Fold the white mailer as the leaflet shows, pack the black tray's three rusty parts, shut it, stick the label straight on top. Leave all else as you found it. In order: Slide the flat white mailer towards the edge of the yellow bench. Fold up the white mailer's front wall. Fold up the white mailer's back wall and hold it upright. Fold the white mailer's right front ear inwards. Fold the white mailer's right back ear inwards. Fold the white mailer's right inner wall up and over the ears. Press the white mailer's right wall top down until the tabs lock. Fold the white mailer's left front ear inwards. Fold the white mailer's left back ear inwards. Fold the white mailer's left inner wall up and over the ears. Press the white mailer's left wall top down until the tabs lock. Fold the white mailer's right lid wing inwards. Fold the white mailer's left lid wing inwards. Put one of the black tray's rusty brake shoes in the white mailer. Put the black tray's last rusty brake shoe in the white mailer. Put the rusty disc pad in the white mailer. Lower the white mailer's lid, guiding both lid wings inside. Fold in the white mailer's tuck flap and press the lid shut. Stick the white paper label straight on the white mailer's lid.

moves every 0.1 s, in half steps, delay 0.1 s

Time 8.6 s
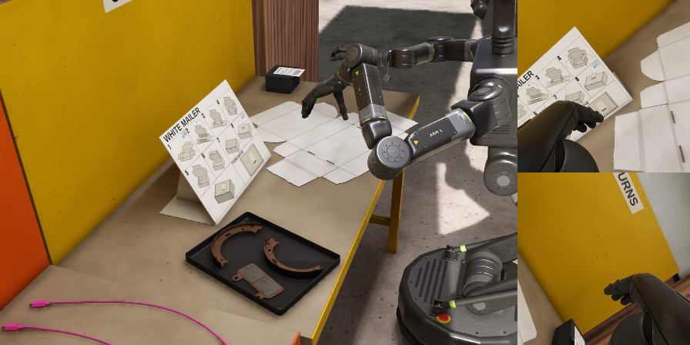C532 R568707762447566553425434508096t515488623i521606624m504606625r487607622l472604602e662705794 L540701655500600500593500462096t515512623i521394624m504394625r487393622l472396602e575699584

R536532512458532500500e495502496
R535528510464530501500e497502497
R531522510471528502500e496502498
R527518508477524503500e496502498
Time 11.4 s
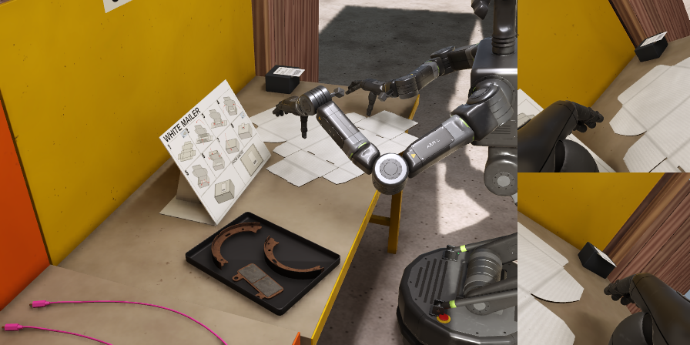C532 R582744766462585537441447561096t514490624i521606624m504606625r487607622l472604602e668717792 L515720681490593535544535418096t515512623i521394624m504394625r487393622l472396602e577716590

Rt502497499 L444546556521544516500
L448544551519540515500
L459550541514532513500
Rt503497499 L477568527509520509500
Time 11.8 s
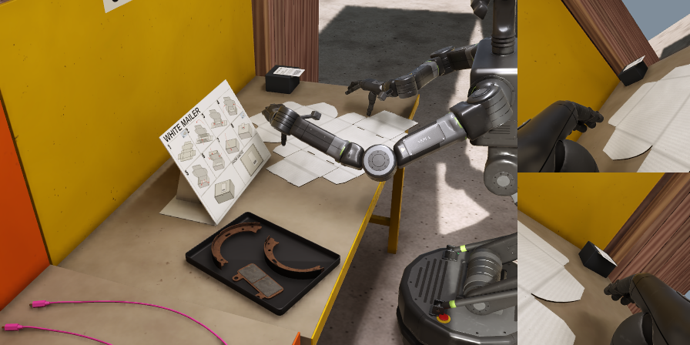C532 R582744766463585536440448561096t514489623i521606624m504606625r487607622l472604602e668716792 L504730692494586550515550415096t515512623i521394624m504394625r487393622l472396602e574718609

Rt503496499 L490578513504508506500
L497566501501502503500
L499538497
L501516498
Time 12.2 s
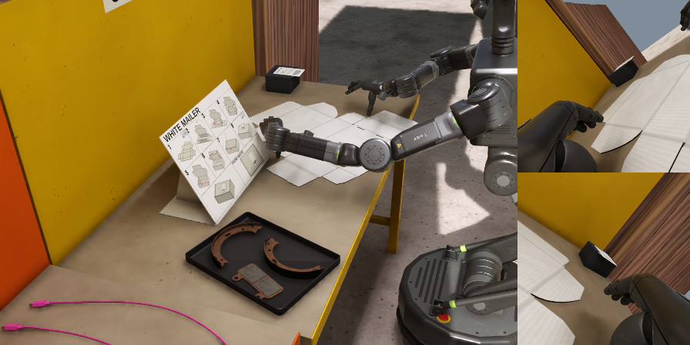C532 R582744766463585536440448561096t514489623i521606624m504606625r487607622l472604602e668716792 L502743695495585553508553416096t515512623i521394624m504394625r487393622l472396602e573718619

hold
Rt502495498
Rt502495498
L503508499
